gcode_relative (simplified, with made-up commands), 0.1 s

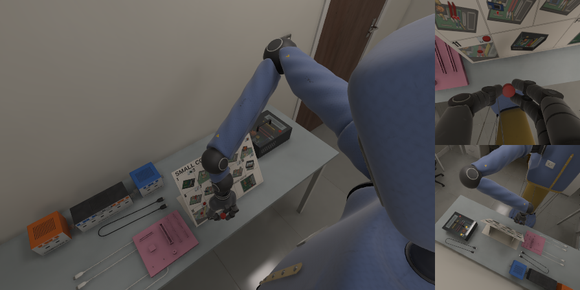R 485 -101 109, 0 0 -100, -31 -95 -1, 14, tips 0 -20 176, 15 17 178, -15 16 178. Base. Camera 135 196 1065, 52 -42 -74, -65 -76 -3

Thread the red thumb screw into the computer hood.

G91 G1 X-1.6 Y-23.5 Z2.4 A-0.1 B0.3 C0.5 S0.0
